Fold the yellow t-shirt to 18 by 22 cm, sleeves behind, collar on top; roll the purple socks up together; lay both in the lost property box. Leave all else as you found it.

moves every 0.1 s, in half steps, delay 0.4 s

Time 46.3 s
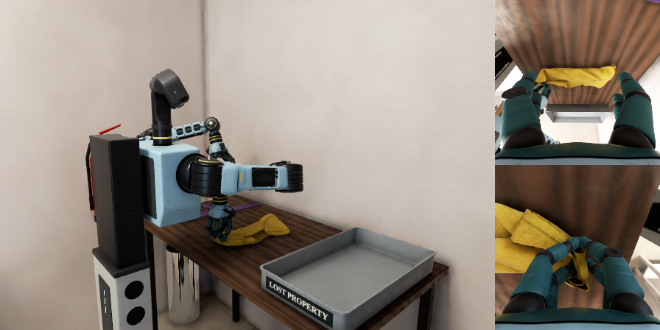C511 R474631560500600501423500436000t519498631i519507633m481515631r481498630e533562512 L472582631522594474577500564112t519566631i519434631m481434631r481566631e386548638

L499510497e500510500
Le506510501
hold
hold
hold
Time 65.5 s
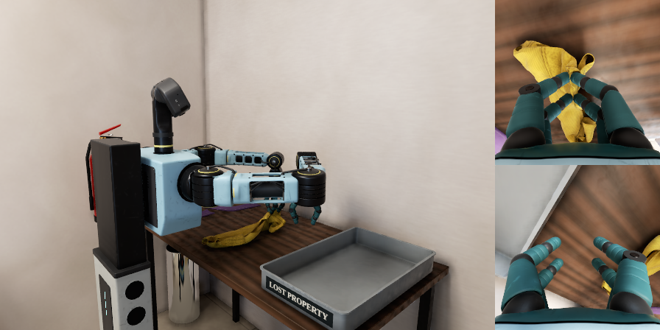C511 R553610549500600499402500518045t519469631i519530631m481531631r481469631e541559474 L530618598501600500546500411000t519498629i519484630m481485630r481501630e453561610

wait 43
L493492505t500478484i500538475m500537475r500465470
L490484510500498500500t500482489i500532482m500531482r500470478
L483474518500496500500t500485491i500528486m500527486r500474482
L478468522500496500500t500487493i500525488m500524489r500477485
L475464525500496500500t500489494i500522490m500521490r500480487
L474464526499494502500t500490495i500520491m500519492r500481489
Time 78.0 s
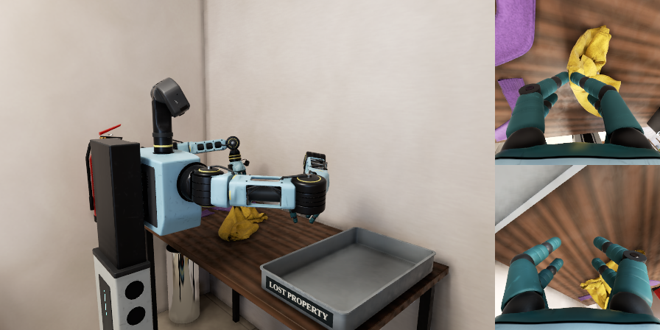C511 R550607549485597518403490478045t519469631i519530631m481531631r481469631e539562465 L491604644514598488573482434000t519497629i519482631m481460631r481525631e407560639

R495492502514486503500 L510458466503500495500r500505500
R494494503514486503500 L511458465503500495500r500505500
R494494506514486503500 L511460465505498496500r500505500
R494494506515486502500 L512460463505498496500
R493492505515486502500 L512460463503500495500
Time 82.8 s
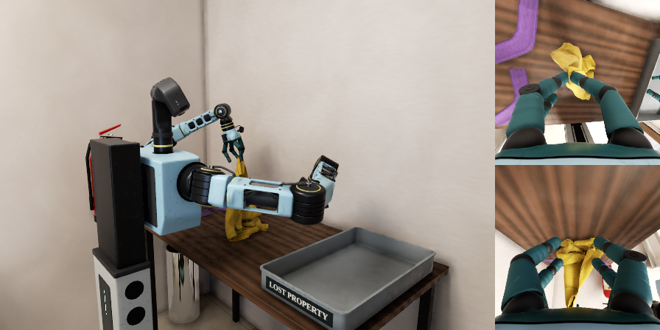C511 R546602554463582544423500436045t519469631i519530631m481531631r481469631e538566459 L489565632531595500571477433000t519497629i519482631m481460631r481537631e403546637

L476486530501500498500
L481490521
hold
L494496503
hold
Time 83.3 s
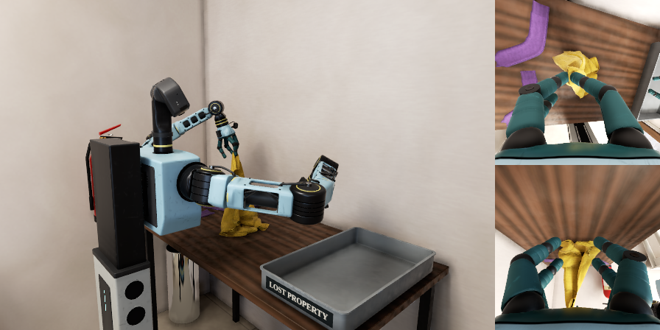C511 R546602554463582544423500436045t519469631i519530631m481531631r481469631e538566459 L482561641533594500570476433000t519497629i519482631m481460631r481537631e397546638

L498498499
hold
hold
hold
hold
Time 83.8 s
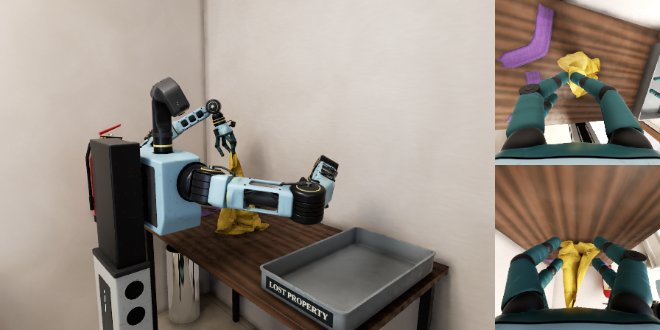C511 R546602554463582544423500436045t519469631i519530631m481531631r481469631e538566459 L480560644534594500570475433000t519497629i519482631m481460631r481537631e395546638

L499500497499500497500
hold
hold
L498498499500500500500
hold
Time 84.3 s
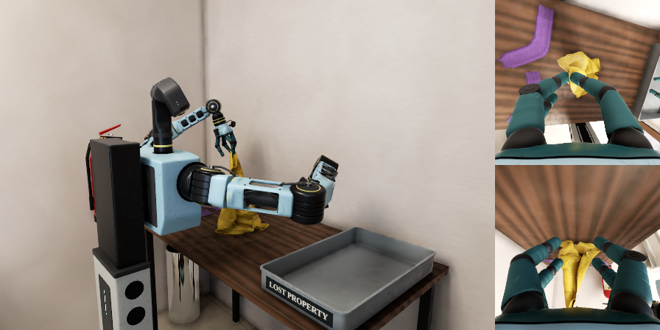C511 R546602554463582544423500436045t519469631i519530631m481531631r481469631e538566459 L480560644534594501570475433000t519497629i519482631m481460631r481537631e395546638

hold
hold
hold
R497500501t500501500i500499500m500499500r500501500
R494500506498506499500t500505500i500495500m500495500r500505500
R492500514496514500500
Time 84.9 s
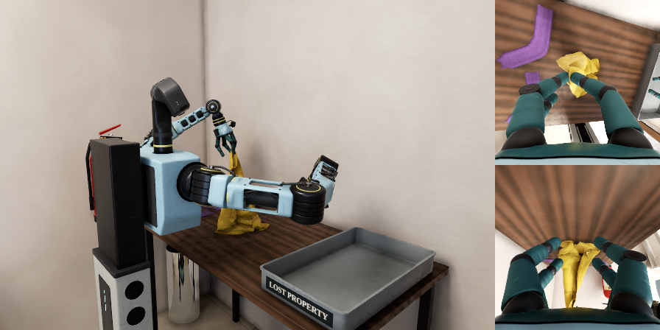C511 R546602554463582544423500436045t519469631i519530631m481531631r481469631e538566459 L480560644534594500570475433000t519497629i519482631m481460631r481537631e395547638

R489498524492526498500t500505500i500495500m500495500r500505500e505490512
R484500532489534499500t500502500e506488517
R481500538488538498500t500506499i500492498m500491498r500509498
R479502541487540499500t500503499i500496499m500496499r500504499
R481504542487540499500t500506499i500491498m500491498r500509498
R482504545487540499500t500498501i500503501m500503501r500498501
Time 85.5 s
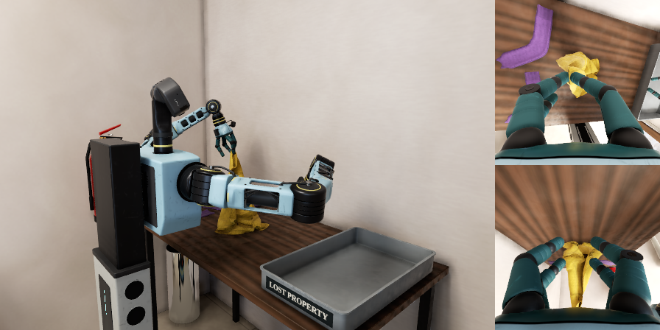C511 R544603557468584544417498444035t519474631i519526631m481526631r481473631e538565460 L480560643534594500570475433000t519497629i519482631m481460631r481537631e395547638

R482506545487540499500
R482508545487540499500m500505501
R482508545488540498500
R481510546488540498500i500501500 L498498496
R481510546488540498500e505486565
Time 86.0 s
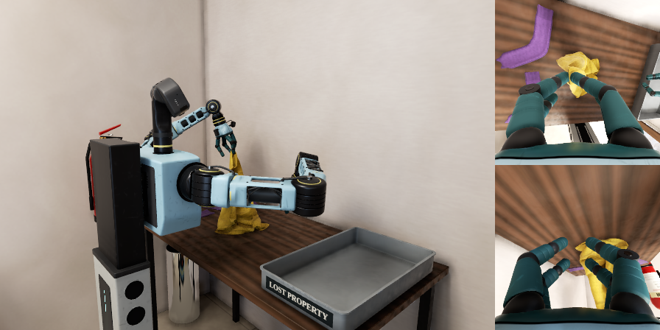C511 R541604567482589543404494471025t519478631i519520630m481520630r481480630e540563466 L480560644534594500570475433000t519497629i519482631m481460631r481537631e395547638

R481510546487540499500e500482569
R481512546487540499500
R481514549487540499500
R481514549488540498500
R481516549488540498500
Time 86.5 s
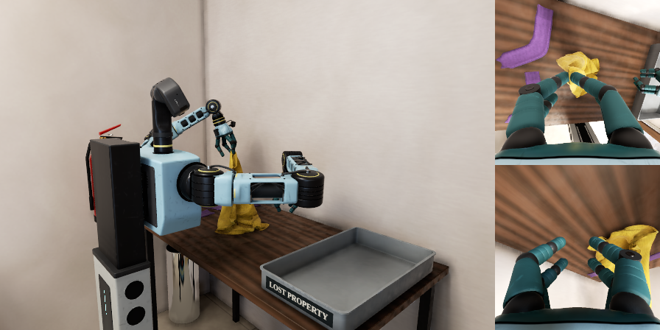C511 R537606577495593537400494502032t519476631i519524631m481524631r481476631e541562479 L480560643534594500570475433000t519497629i519482631m481460631r481537631e395547638

R481516549488540498500
R481518549488540498500
R482518552489540499500
R482522552494540499500
R482530552499542497500
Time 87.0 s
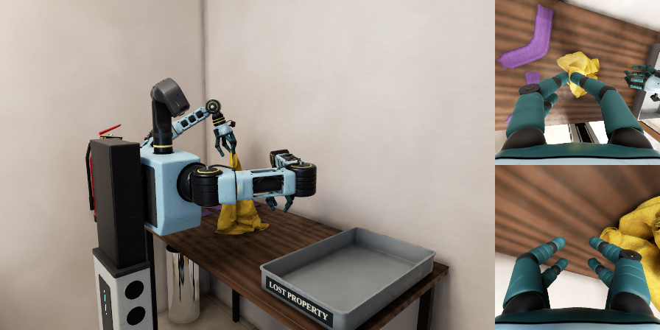C511 R534610588506596526406497533032t519476631i519524631m481524631r481476631e539559495 L480560643534594500570475433000t519497629i519482631m481460631r481537631e395547638

R482538552502542497500
R484546553504542498500
R483550555504542498500
R483556555504542498500
R483556555504540498500
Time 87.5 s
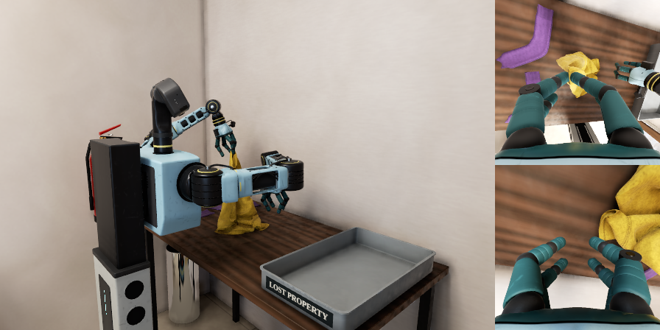C511 R530615600513598517420501560032t519476631i519524631m481524631r481476631e533559512 L480560644534594500570475433000t519497629i519482631m481460631r481537631e395547638

R486548545504534498500
R491536532504524498500
R496520516
L500498496
hold
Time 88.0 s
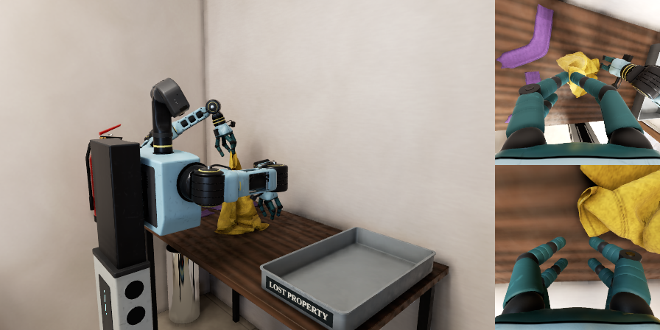C511 R526627612519597512443501582032t519476631i519524631m481524631r481476631e522565527 L480560644534594500570475433000t519497629i519482631m481460631r481537631e395547638

hold
hold
hold
hold
hold
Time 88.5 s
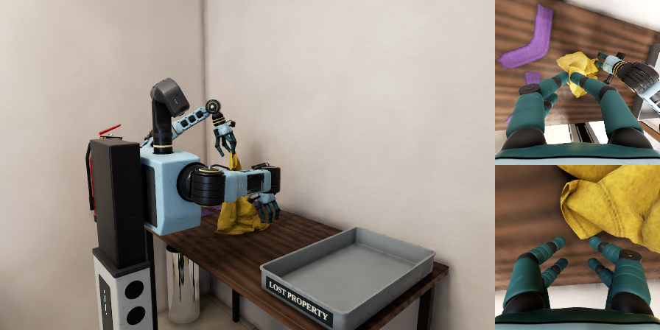C511 R525630615521597512450500586032t519476631i519524631m481524631r481476631e517568532 L480560643534594500570475433000t519497629i519482631m481460631r481537631e395547638

R501498494
hold
hold
hold
hold
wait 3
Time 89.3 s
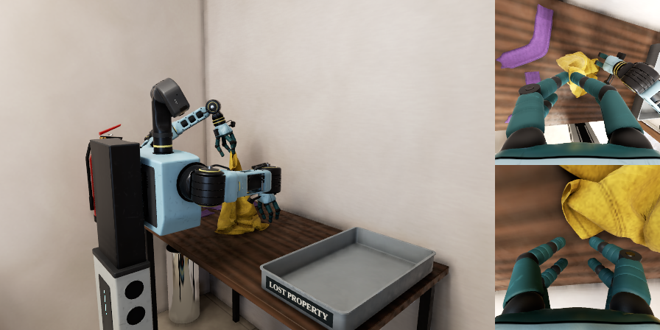C511 R526630615521597512450500586032t519476631i519524631m481524631r481476631e517568532 L480560644534594500570475433000t519497629i519482631m481460631r481537631e395547638

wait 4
R498502496
R498508496
R498510496e495500504
R498512496
R498510496
R498512496
R498512495500502500500
R498512495
R498512495
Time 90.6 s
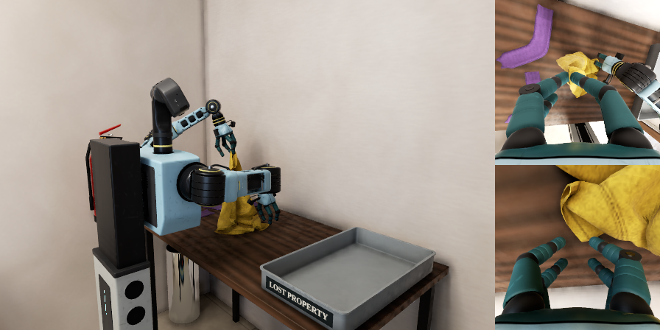C511 R525632615521597512450500586032t519476631i519524631m481524631r481476631e517568532 L480560644534594500570475433000t519497629i519482631m481460631r481537631e395547638

R499510497
R499510497
R499510497
R498512496
R498512495
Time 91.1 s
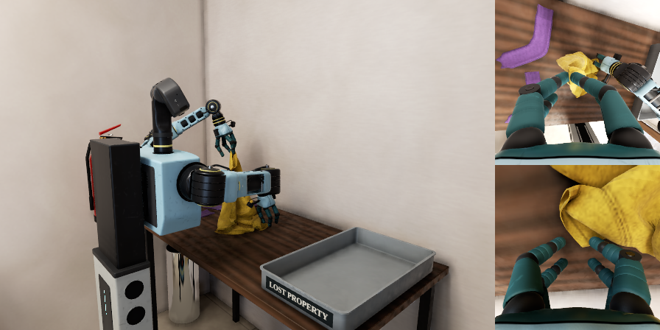C511 R525635615521597512450500587032t519476631i519524631m481524631r481476631e516569532 L480560644534594500570475433000t519497629i519482631m481460631r481537631e395547638

R498512495
R498512495
R499498497
hold
Ri500500501
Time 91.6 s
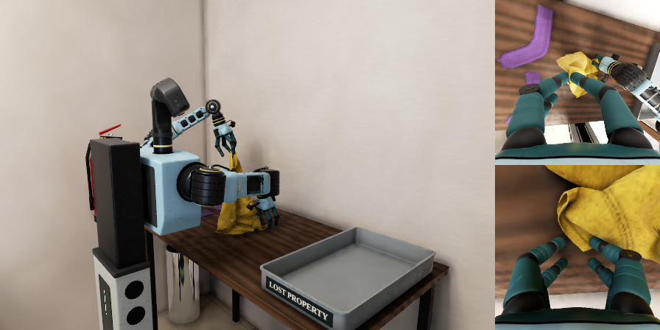C511 R525638615521597512450500587031t519476631i519524631m481524631r481476631e516570532 L480560644534594500570475433000t519497629i519482631m481460631r481537631e395547638

hold
hold
hold
Rt500502500i500499501m500499500r500501500
Rt500506500i500495500m500495500r500505500
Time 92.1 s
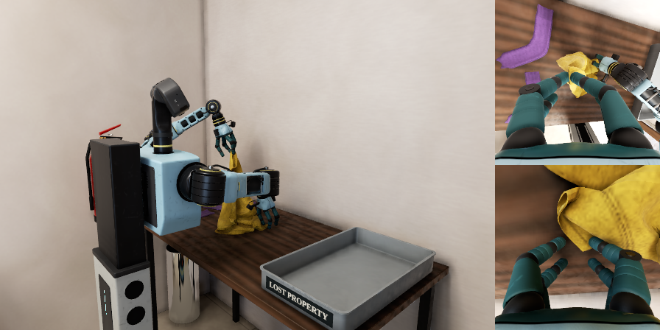C511 R525638615521597512450500587031t519476631i519524631m481524631r481476631e516571532 L480560644534594500570475433000t519497629i519482631m481460631r481537631e395547638

R500500496
Rt500506500i500494500r500505500
Rt500506500i500494500m500495500r500505500
Rt500506500i500494500m500495500r500505500
Rt500506500i500494500r500505500
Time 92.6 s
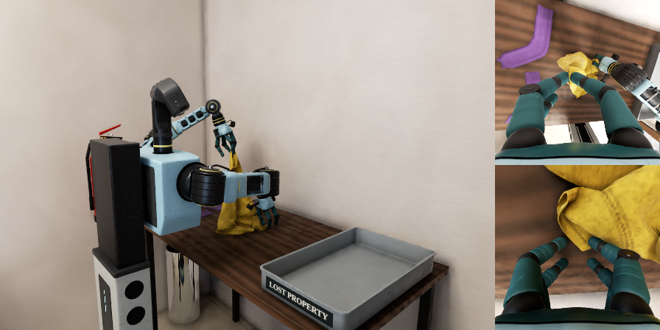C511 R525637615521597512450500587026t519479631i519522631m481522631r481478631e516571532 L480560644534594500570475433000t519497629i519482631m481460631r481537631e395547638

R501502498t500506500i500494500m500495500r500505500
Rt500506500i500494500m500495500r500505500
Rt500506500i500495500r500505500
R500504496t500506499i500495500m500495500r500505500
Rt500506499i500495500m500495500r500505500
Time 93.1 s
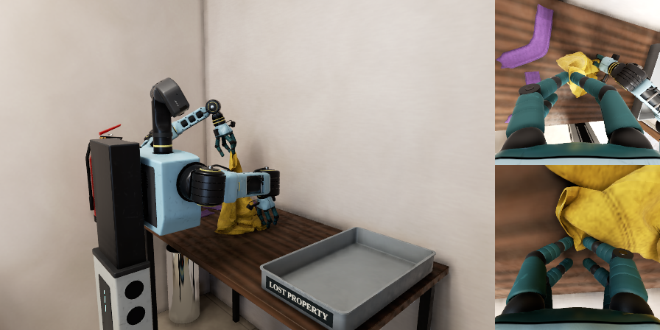C511 R525637615521597512450500587010t519488632i519514631m481516631r481485631e516571532 L480560644534594500570475433000t519497629i519482631m481460631r481537631e395547638

Rt500507499i500499500r500505500
R500504496500500500500m500495500r500505500
Rt500502499m500495500r500505500
R499504497m500495500r500506500
Rm500494499
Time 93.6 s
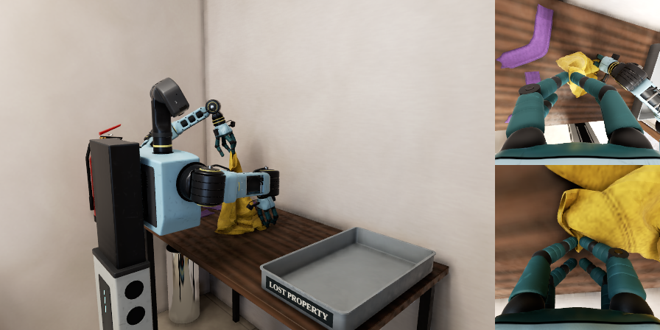C511 R525637615521597512451500587001t518494632i519511632m481509631r481492631e516571532 L480560643534594500570475433000t519497629i519482631m481460631r481537631e395547638

R499502497t500501499m500493499
Rt500507497i500492497m500491496r500509495
Rt500511495i500486494m500485492r500515491
Rt500514493i500482491m500481489r500520488
R499504497i500482492
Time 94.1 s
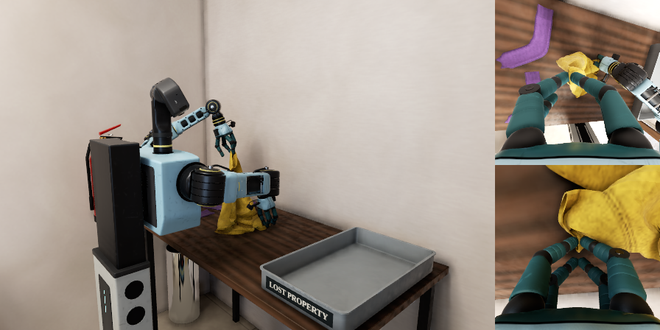C511 R525637615521597512451500587001t518494632i519511632m481507633r481494633e516571532 L480560644534594500570475433000t519497629i519482631m481460631r481537631e395547638

hold
Rt500513494r500519490
R499502497
hold
hold
R500504496
hold
hold
R499502497
hold
R499504497
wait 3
R501494494
R505484491 L503498495
R508468486 L504498493
R510454483 L504498489
R510448478 L502498488
R511446476500498500500 L504498489
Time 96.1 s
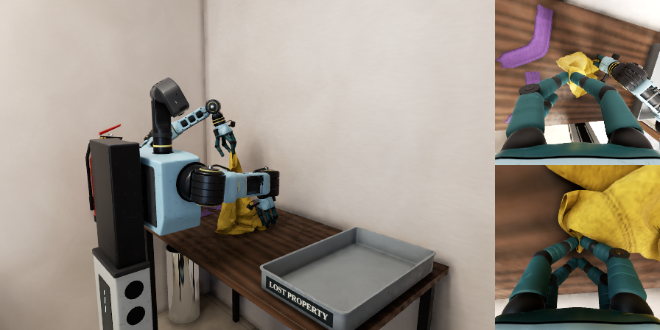C511 R525637615521597512451500587000t518495632i519511631m481506632r481495632e516571532 L480560644534594500570475433000t519497629i519482631m481460631r481537631e395547638

R513448477 L503500490
R516448477 L505500491
R515452474502498501500 L506500490
R515452469 L504498489500502500500
R516454468502496504500 L505498487502504501500
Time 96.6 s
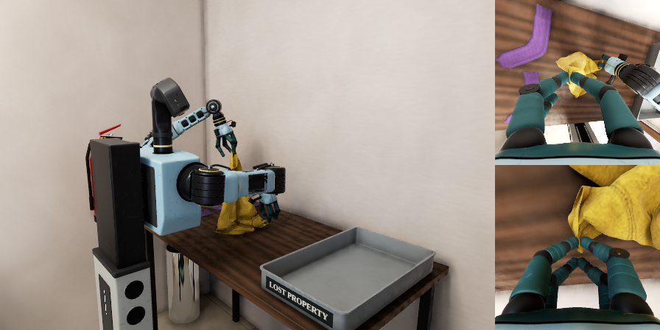C511 R527629611521597512450500587000t518495632i519511631m481506632r481495632e521566528 L481560642534594500570475433000t519497629i519482631m481460631r481537631e396546638

R515456465502496504500e524476465 L505500487
R516458463502496504500 L507500488
R517458461503496502500 L505500487500502500500
R517458461503496502500 L505500487
R515460461502496504500 L505500487501504498500
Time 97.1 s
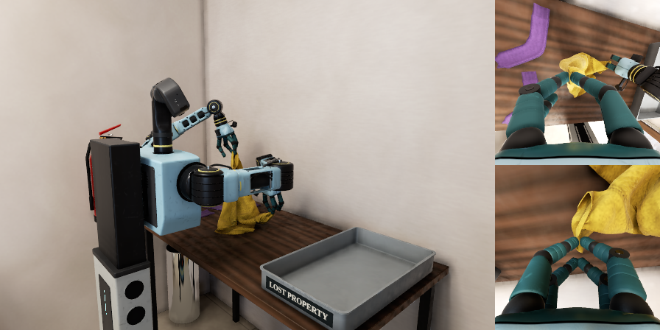C511 R531618606520597514449498586000t518495632i519511631m481506632r481495632e527562522 L482560641534594500569475432000t519497629i519482631m481460631r481537631e397546638

R516460459502496504500 L505500487
R516460459502496504500 L504500489503504499500
R515460461503496502500 L504500489
R515460461503496502500 L505500487502502501500
R516458463503496502500 L505502487
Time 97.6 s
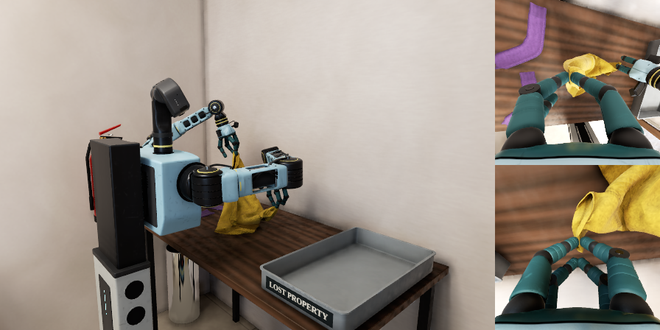C511 R534609599518597517446495584000t518495632i519511631m481506632r481495632e533557513 L484560639534594500568475431000t519497629i519482631m481460631r481537631e398546638

R515456465502496504500 L505502487502502501500
R513456466502496504500 L504502489500504500500
R511452469502496504500 L503500490
R510452471503496502500 L503500490501504498500
R510448474505496503500 L503500490
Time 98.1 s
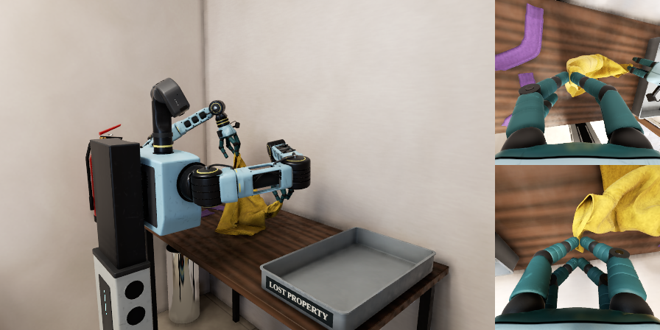C511 R538600591516597521443492582000t518495632i519511631m481506632r481495632e537555503 L485561636534594500567476429000t519497629i519482631m481460631r481537631e399546638

R509448475505496503500e502478476 L503500490503504499500
R508448477505494503500 L503500490
R508448477505494503500 L501500489502504501500
R507448479505494503500 L500500491
R507446479505496503500 L500502491502504501500
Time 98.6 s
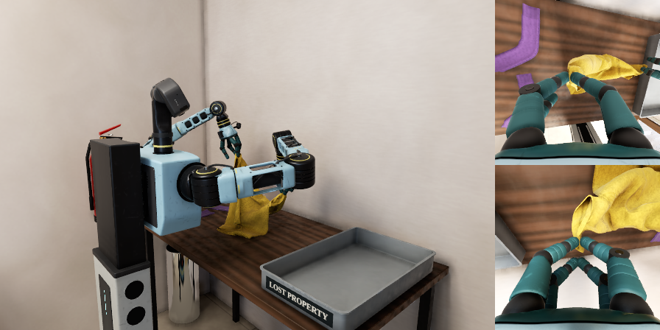C511 R541590585513596524441488580000t518495632i519511631m481506632r481495632e539552496 L486561635534594500565476428000t519497629i519482631m481460631r481537631e400546638

R508446482506496501500 L500502491
R505446482504496500500 L500502491501504498500
R505446482504494500500 L500500491
R504446484505494503500 L499500493501504498500
R505448487 L499500493
